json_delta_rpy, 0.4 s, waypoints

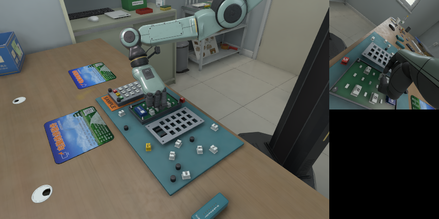R 644 85 46, 0 0 -100, -44 90 0, 5, tips 22 38 129, 24 71 131, 8 53 77, -13 51 69. Base. Camera 656 705 522, -6 -78 -62, -100 9 -2

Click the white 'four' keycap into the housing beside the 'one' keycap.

{"arm": {"position": {"x": -1.3, "y": 1.0, "z": -4.0}, "rotation": {"roll": -0.1, "pitch": 2.2, "yaw": -0.5}, "grip": 0.00, "thumb": {"thumb_x": 0.8, "thumb_y": 3.6, "thumb_z": -1.8}, "index": {"index_x": 0.9, "index_y": -3.2, "index_z": -1.9}, "middle": {"middle_x": 0.0, "middle_y": -0.5, "middle_z": 0.3}, "ring": {"ring_x": 0.0, "ring_y": -0.8, "ring_z": 0.4}}}
